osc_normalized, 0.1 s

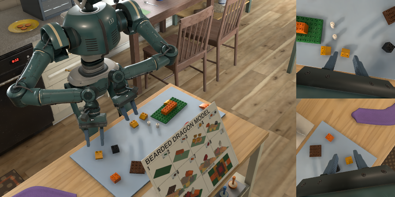R 515 -293 122, 38 -24 -89, -53 -85 0, 47. L 410 -45 68, 40 6 -92, 15 -99 0, 47. Base. Camera 1428 -639 1088, -65 44 -62, 59 81 -4

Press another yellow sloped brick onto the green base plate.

[0.000, 0.000, 0.000, 0.000, 0.000, 0.000, 0.14, 0.000, 0.000, 0.000, 0.000, 0.000, 0.000, 0.14, 0.000, 0.000, 0.000]
